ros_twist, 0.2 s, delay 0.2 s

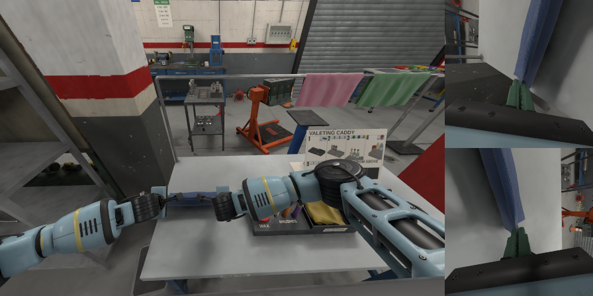R 481 -25 876, 64 0 -77, 77 0 64, 3. L 486 215 881, 65 1 -76, -76 1 -65, 3. Base. Camera 99 -4 1454, 79 -4 -62, -5 -100 0

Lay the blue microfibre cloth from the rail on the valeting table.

right_twist: {linear: {x: -0.082, y: 0.003, z: -0.063}, angular: {x: 0.00, y: 0.00, z: 0.00}}
right_gripper: {position: 0.003}
left_twist: {linear: {x: -0.087, y: 0.002, z: -0.064}, angular: {x: 0.03, y: 0.00, z: 0.04}}
left_gripper: {position: 0.003}
cmd_vel: {linear: {x: 0.000, y: 0.000}, angular: {z: 0.00}}
